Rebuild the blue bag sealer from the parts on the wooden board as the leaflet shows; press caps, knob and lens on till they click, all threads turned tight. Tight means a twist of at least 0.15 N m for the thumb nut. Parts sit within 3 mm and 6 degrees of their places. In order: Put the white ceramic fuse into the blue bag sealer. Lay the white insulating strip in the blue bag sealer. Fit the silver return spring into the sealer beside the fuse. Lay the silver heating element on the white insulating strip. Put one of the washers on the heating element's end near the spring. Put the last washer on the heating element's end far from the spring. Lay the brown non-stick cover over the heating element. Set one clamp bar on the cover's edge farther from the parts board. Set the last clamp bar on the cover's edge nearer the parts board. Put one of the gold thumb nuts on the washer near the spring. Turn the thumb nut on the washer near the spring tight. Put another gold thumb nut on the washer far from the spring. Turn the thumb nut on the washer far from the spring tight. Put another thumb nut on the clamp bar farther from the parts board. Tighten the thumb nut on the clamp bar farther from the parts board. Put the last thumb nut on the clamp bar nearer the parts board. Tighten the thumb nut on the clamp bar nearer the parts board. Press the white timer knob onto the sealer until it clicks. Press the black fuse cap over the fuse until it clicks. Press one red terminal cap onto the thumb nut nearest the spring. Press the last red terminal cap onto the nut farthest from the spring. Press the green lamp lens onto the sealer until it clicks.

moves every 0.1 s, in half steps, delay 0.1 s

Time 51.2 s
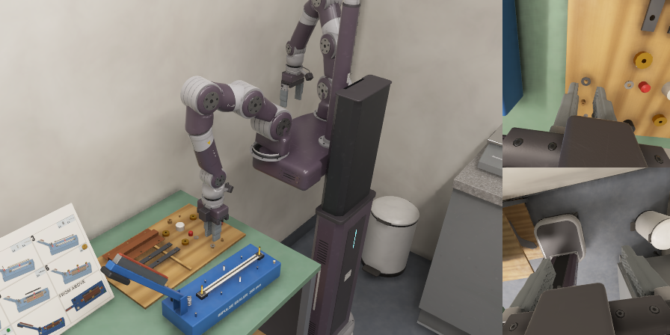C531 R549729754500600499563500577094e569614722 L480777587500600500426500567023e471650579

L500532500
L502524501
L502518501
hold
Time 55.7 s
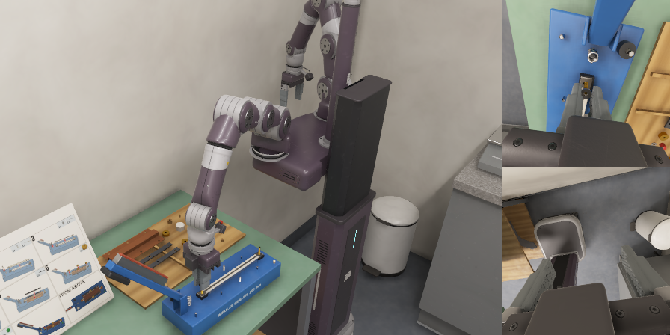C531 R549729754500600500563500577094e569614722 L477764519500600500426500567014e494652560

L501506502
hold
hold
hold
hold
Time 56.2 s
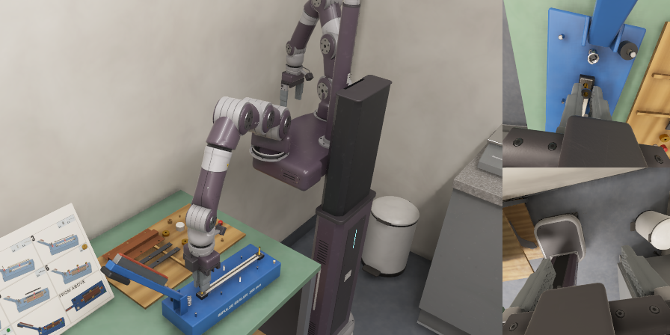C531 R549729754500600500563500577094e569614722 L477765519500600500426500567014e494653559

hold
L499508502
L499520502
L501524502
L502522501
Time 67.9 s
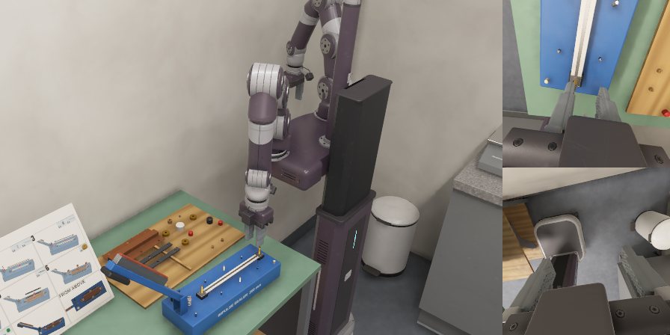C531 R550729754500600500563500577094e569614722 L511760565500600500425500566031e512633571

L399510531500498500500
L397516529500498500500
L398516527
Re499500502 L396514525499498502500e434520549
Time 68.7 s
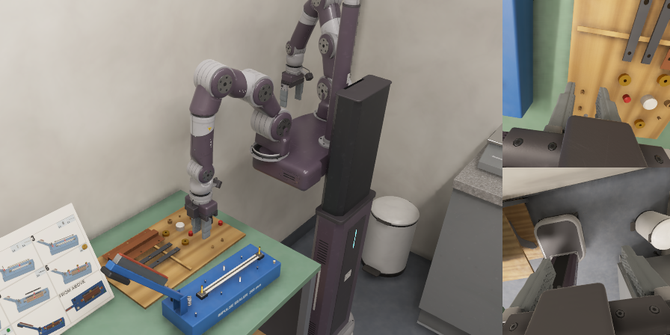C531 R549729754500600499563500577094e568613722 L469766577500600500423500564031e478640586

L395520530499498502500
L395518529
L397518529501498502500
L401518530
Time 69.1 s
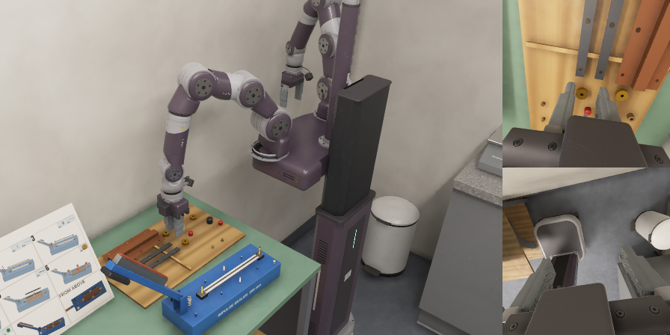C531 R549729754500600500563500577094e568613722 L447770583501600499423501563031e466646595

L408518528499498502500
L427514520499498502500
L449508514
L475502508
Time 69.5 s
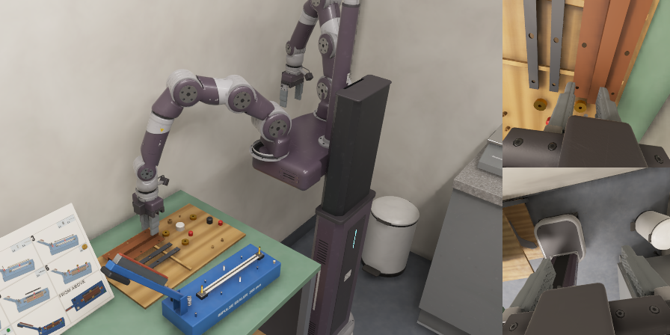C531 R549729754500600499563500577094e568613722 L428773589501600500422501562031e457654601

hold
hold
hold
hold
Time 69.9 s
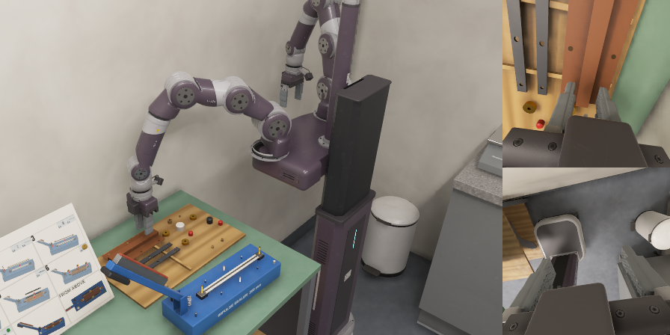C531 R549729754501600499563500577094e568613722 L424774590500600500422500562031e456655602

hold
L502500499
hold
L502498499
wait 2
L491510487
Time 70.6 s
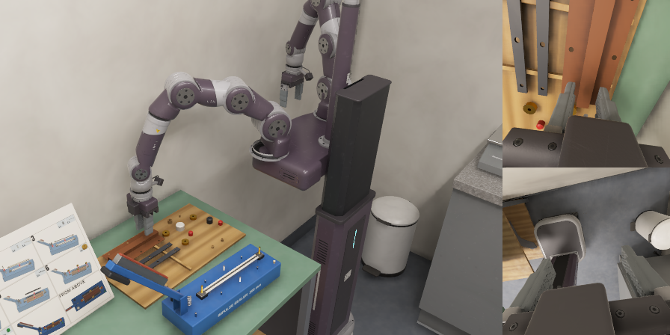C531 R549729754501600499563500577094e568613722 L424774589500600500422500562031e456655601

L480522474
L482532475
L486534484
L494530492
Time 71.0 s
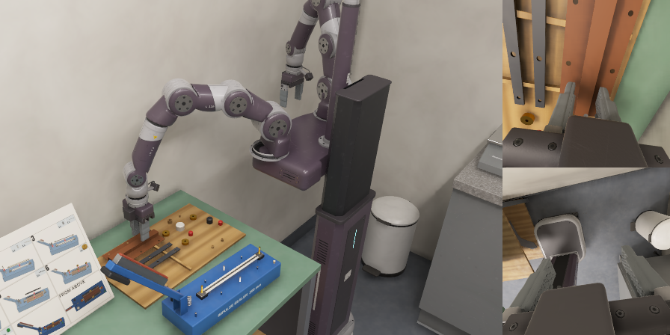C531 R549729754500600499563500577094e568613722 L421778586501600500422500562031e455661599

L501520498
L504510501
hold
hold
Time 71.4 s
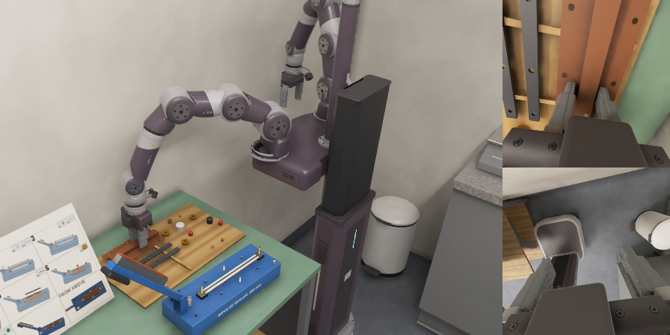C531 R549729754501600499563500577094e568613722 L420783585501600500422500562031e453666598

L502498501499498502497
hold
L502496501500500500497
hold
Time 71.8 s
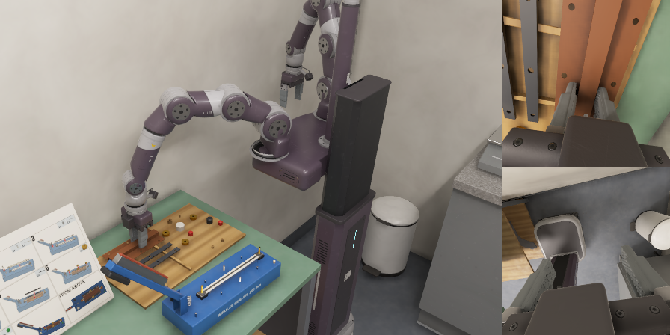C531 R549729754501600499563500577094e568613722 L420784585500600500421500561028e453666598

L502498501500500500497
hold
L502498501500500500497
hold
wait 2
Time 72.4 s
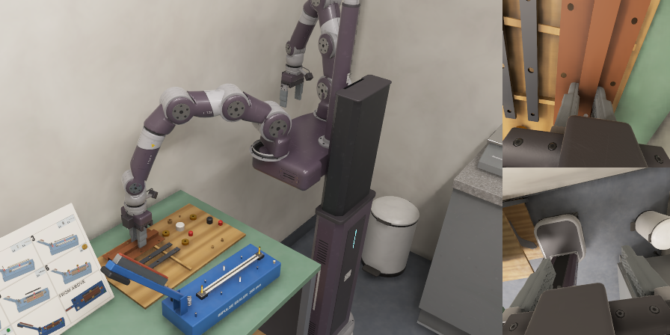C531 R549729754501600499563500577094e568613722 L420784585500600500421500562022e453666598

L512480495
L525464490
L552458476
L579464465500502500500
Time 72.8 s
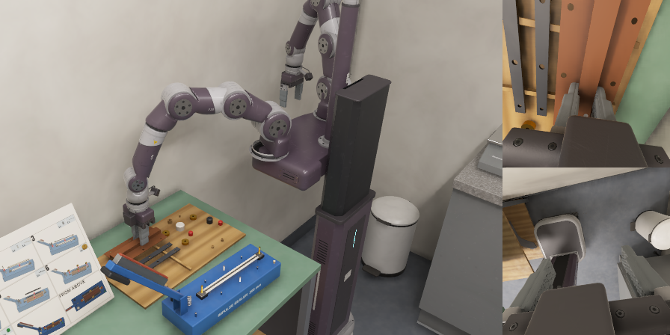C531 R549729754501600499563500577094e568613722 L423779583500600500421500561022e455662597

L598468457
L603470454500502500500
L603472454
L605474455501502498500
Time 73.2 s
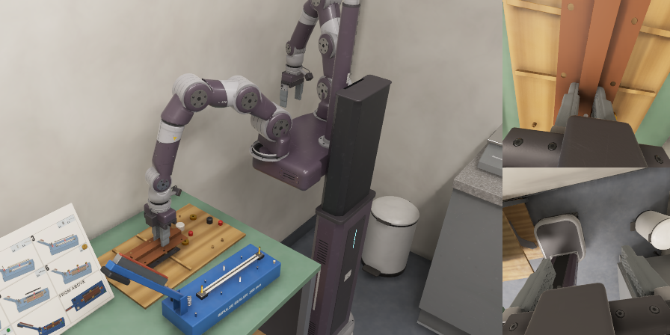C531 R549729754501600499563500577094e568613722 L443773574499600500422500563022e464652590

L605476455501502498500
L607474454
L607474455501502498500
L605476455
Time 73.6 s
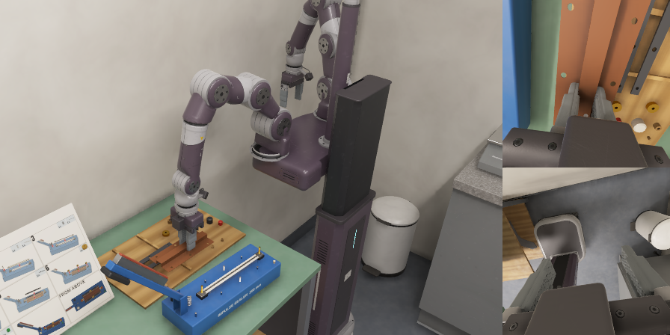C531 R549729754501600499563500577094e568613722 L464768564499600500423499563022e478645581

L603478453501502498500
L604482451
L603486446499504498500
L598490441
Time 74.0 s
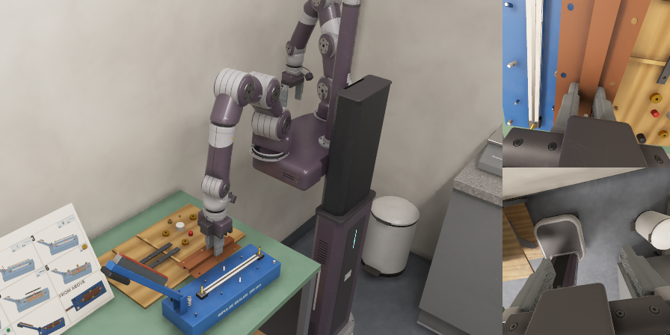C531 R549729754500600499563500577094e568613722 L486764554499600501424499565022e494640574

L588496438498502499500
L580500438500502500500
L561500450501502498500
L542500465499502498500
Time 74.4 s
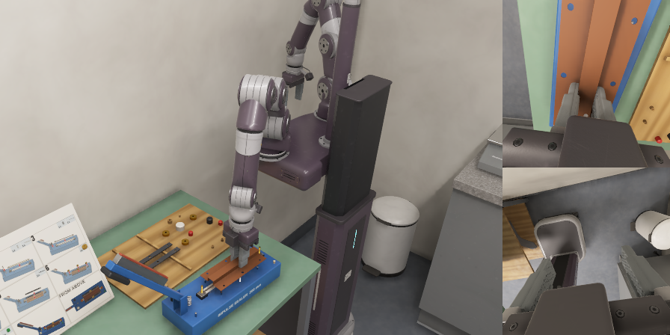C531 R550729754500600499563500577094e568613722 L503763542499600501425499566022e508641567

L521500483
hold
L502498501
hold
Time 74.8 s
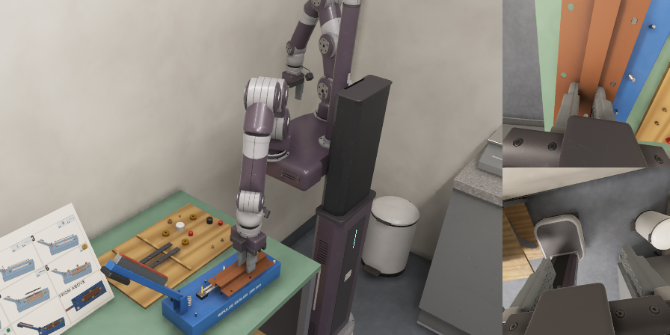C531 R549729754500600500563500577094e568613722 L507763538500600500426500567022e512642565

hold
hold
L499498502
L497498503
hold
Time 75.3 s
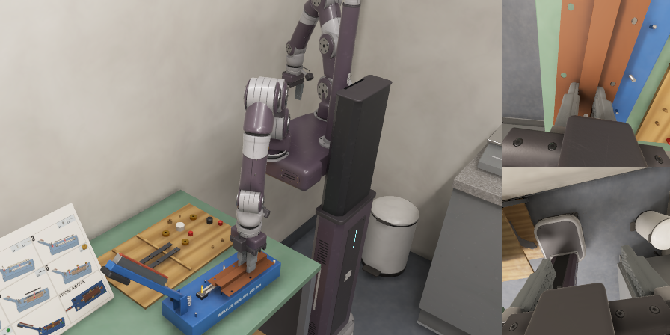C531 R549729754500600500563500577094e568613722 L507763538500600500425500567022e512642565

hold
hold
L488504513
L475508526
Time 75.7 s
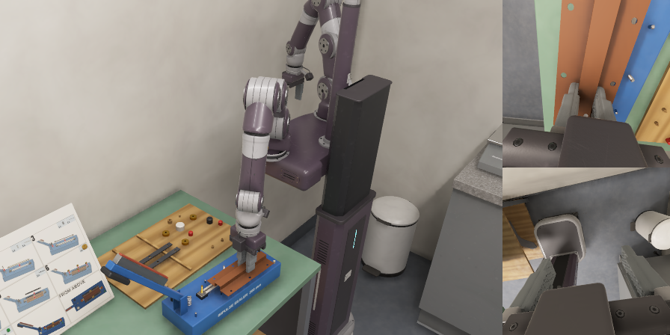C531 R550729754500600500563500577094e568613722 L506764539500600500426500567022e511642566

L467512531500502500500
L473512526
L483514518
L492514508
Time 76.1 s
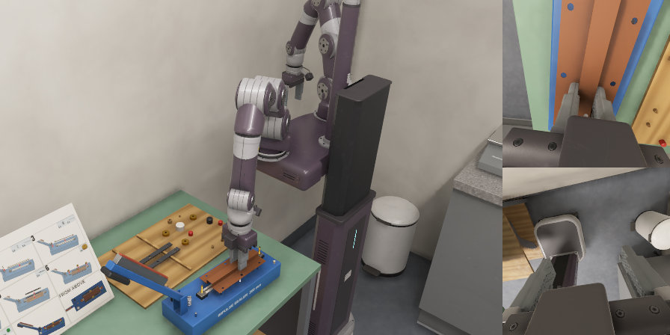C531 R549729754500600500563500577094e568613722 L501766544500600500426500567022e507643566

L497510503
L499506502
L501504502
L501504502
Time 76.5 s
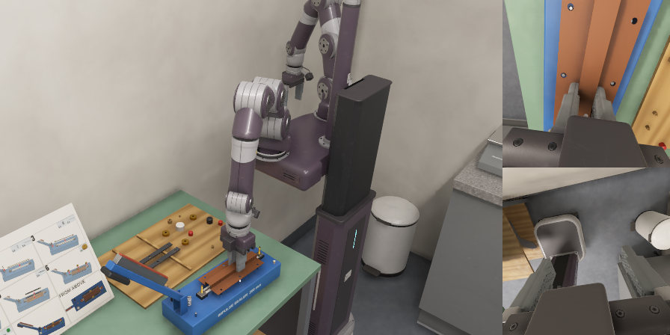C531 R549729754500600500563500577094e568613722 L500769545500600500426500567022e506645565

hold
L500500500
hold
hold
L501512502
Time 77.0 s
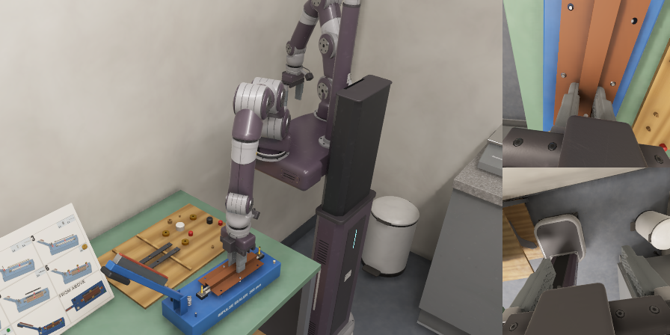C531 R549729754500600500563500577094e568613722 L500770544500600500426500567022e506645565

L501522502
L499518502
hold
hold
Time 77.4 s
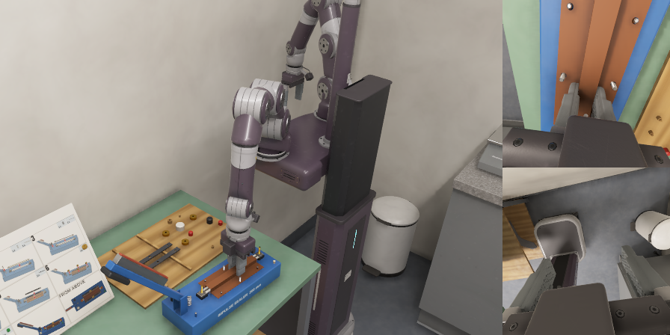C531 R549729754500600500563500577094e568613722 L500773545500600500426500567022e505648563

hold
L502498501500500500507
hold
hold
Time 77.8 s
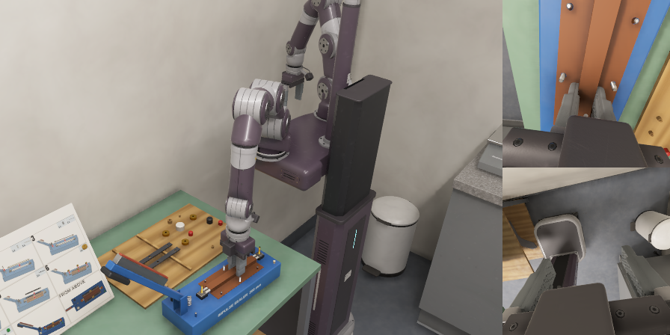C531 R549729754500600500563500577094e568613722 L500773544500600500426500567029e505648563

L499498502
L499488504
L497468505
L478458513
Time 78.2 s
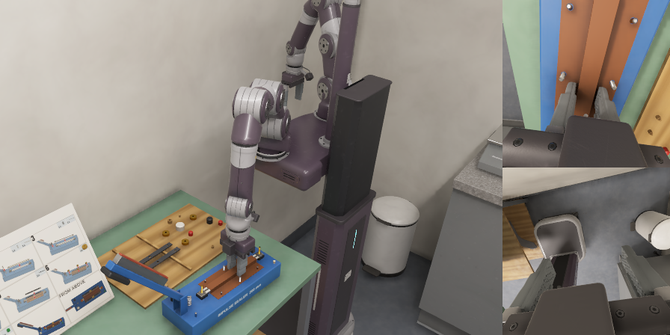C531 R549729754500600500563500577094e568613722 L500771545500600500426500567029e505648564

L450462526500498500500
L425476540500496500497
L409494549500496500500
L400510552500496500496
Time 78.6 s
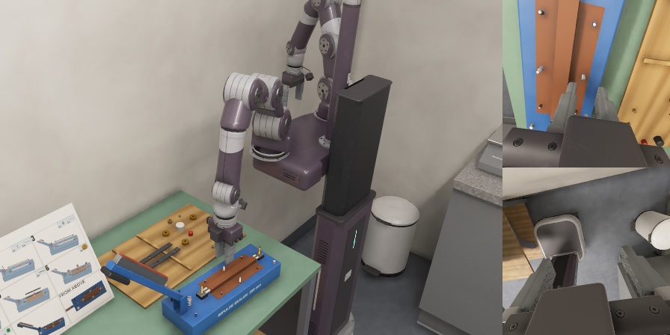C531 R550729754500600500563500577094e568613722 L489765550500600500425501566026e499641570

L398520552
L400524552501496502500
L400524552501496502500
L401524553499496502500
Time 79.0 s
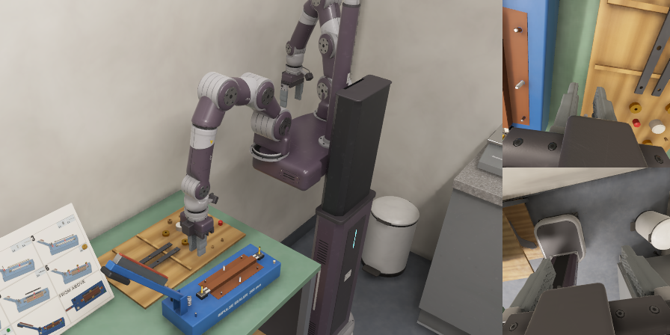C531 R549729754500600500563500577094e568613722 L467769561501600500423501564024e483645577

L404524551499496502500
L418522545
L435516535501498502500
L461508521501498502500
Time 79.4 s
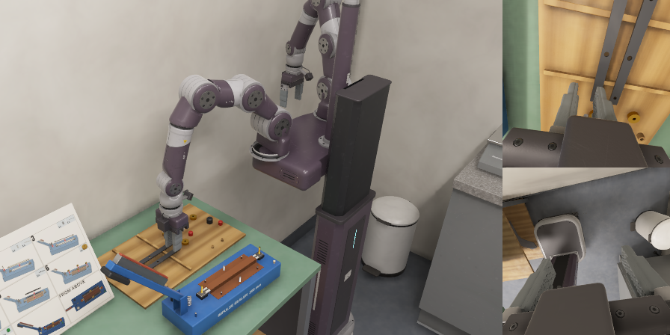C531 R549729754500600500563500577094e568613722 L449774571501600499422501562024e470651585

L483502508
hold
hold
hold
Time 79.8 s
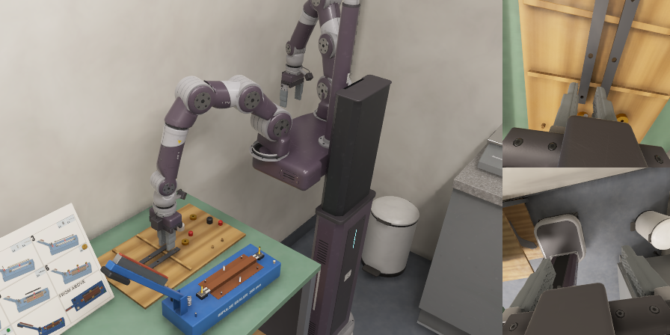C531 R549729754500600500563500577094e568613722 L445775572500600500421500562024e467653587

hold
hold
L504498499
hold
hold
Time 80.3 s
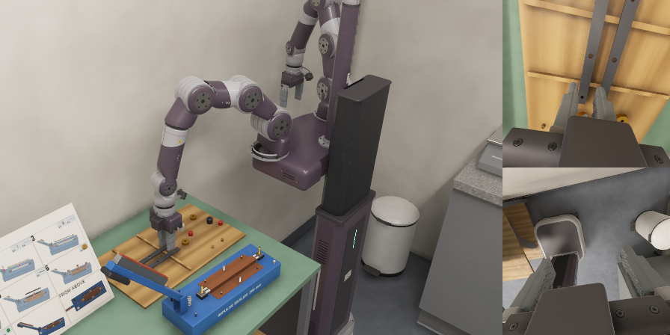C531 R549729754501600499563500577094e568613722 L445775572500600500421500562024e467653587

hold
L492510490
L483524477
L483532477
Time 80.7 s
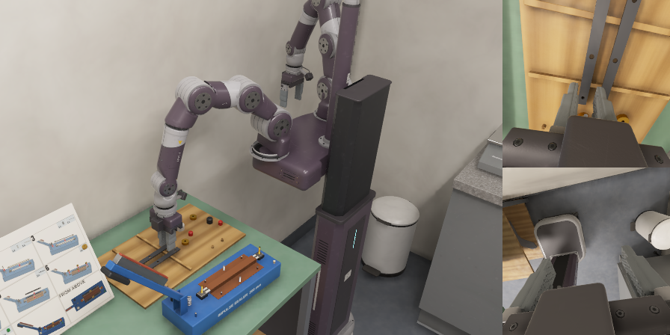C531 R549729754500600499563500577094e568613722 L445776571500600500421500562024e467654587

L490534483
L496530493
L499522498
hold
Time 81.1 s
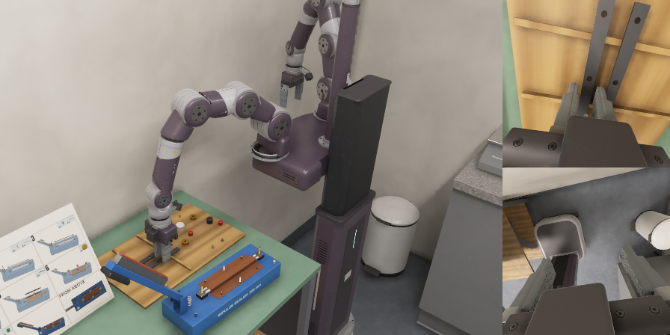C531 R549729754500600500563500577094e568613722 L442783568500600500421500562024e464661584

hold
hold
L504498501500500500497
hold
hold
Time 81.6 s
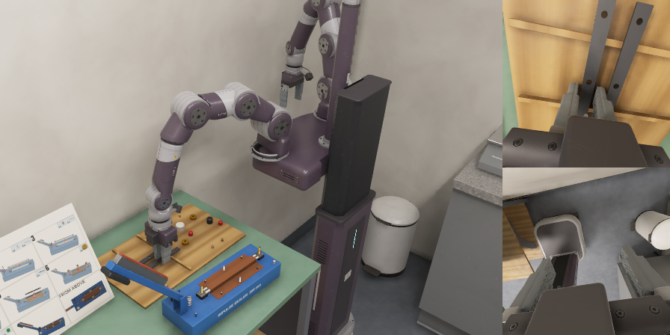C531 R549729754501600500563500577094e568613722 L442784567500600500421500562024e464662583

L501498502500500500497
hold
L502498501500500500497
hold
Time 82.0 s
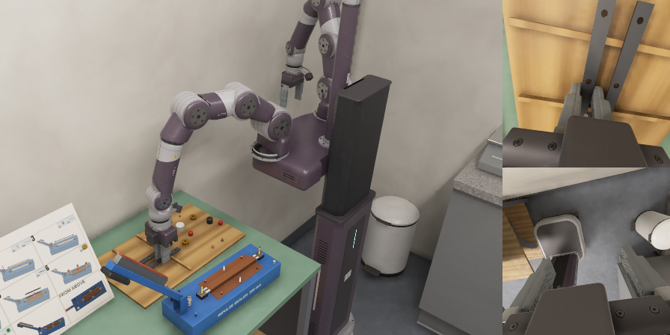C531 R549729754501600500563500577094e568613722 L442784568500600500421500562018e464662584

L502498501500500500497
hold
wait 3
L509480498
L520464493
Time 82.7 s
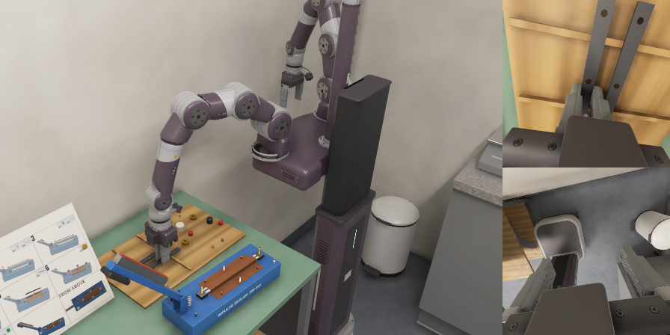C531 R549729754501600500563500577094e568613722 L442784568500600500421500562016e464662584

L546456481499502502500
L574460472
L592462464500502500500
L597462461500504500500
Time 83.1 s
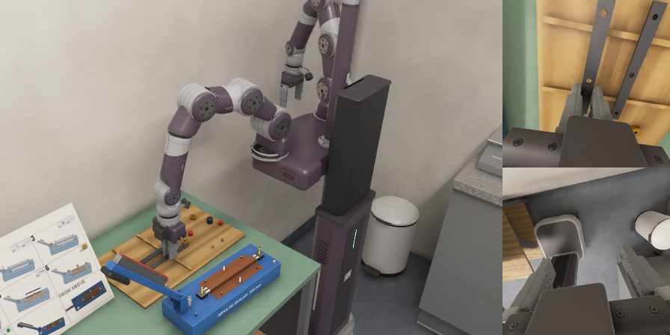C531 R549729754501600499563500577094e568613722 L451777564499600500422500563016e471654581

L601464462
Re501500498 L601464460501504498500e567462466
L601466460
L599468460501502498500
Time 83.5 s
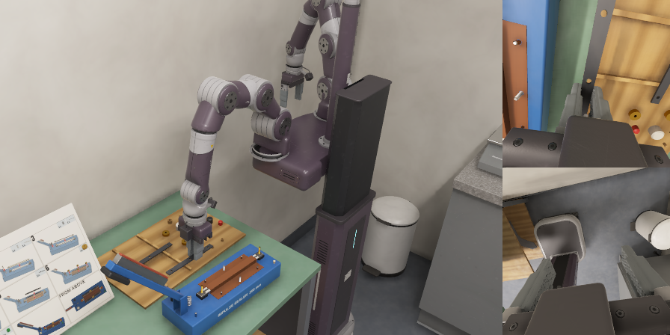C531 R549729754501600500563500577094e568613722 L471770556499600500424499565016e485646574

L602474458498502499500
L602480456498504499500
L594492456
L584500456501502498500
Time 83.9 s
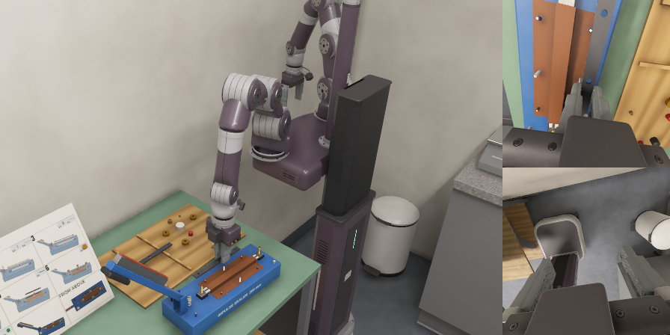C531 R549729754500600500563500577094e568613722 L494764546499600500425499566016e504641568

L563510463
L542512474
L522508487
L507502496
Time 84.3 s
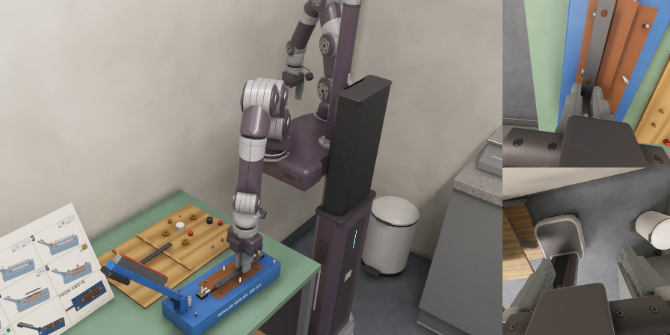C531 R550729754500600500563500577094e569613722 L506766539499600501426499567016e511644564

hold
hold
hold
hold
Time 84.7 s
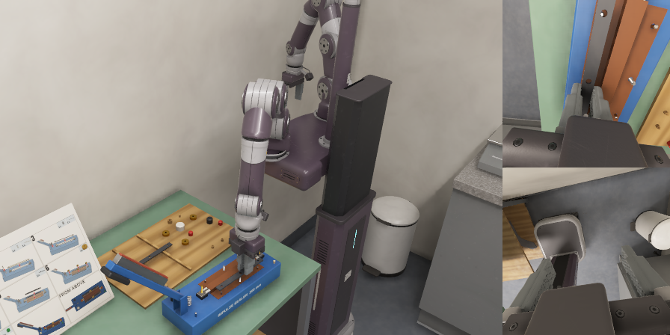C531 R549729754500600500563500577094e568613722 L506767539500600500426500567016e511644564

hold
L499498502
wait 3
L499502502
L499506502
L501508502
